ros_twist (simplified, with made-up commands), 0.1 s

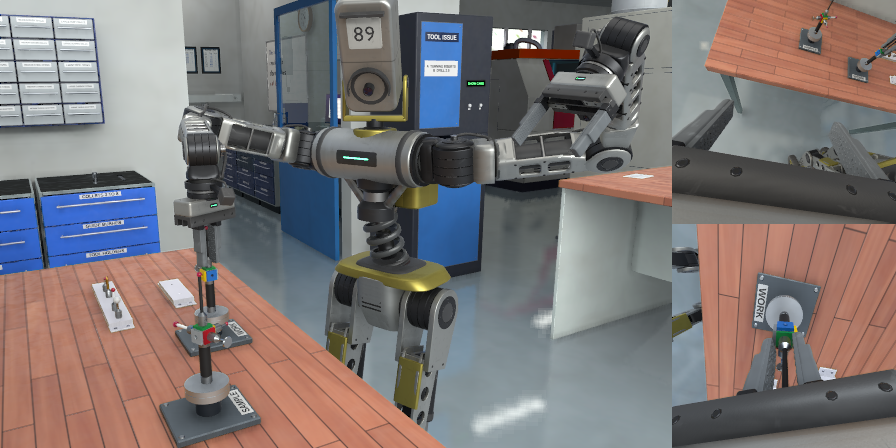R 500 -51 169, 0 0 -100, 100 9 0, 21. L 239 491 400, 61 -29 -74, -37 -93 6, 110. Base. Camera 1138 839 486, -73 -64 -23, -66 75 -1

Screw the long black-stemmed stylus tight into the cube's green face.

right_twist: {linear: {x: 0.000, y: 0.000, z: 0.000}, angular: {x: 0.00, y: 0.00, z: 2.06}}
right_gripper: {position: 0.021}
left_twist: {linear: {x: 0.000, y: 0.000, z: 0.000}, angular: {x: 0.00, y: 0.00, z: 0.00}}
left_gripper: {position: 0.110}
cmd_vel: {linear: {x: 0.000, y: 0.000}, angular: {z: 0.00}}
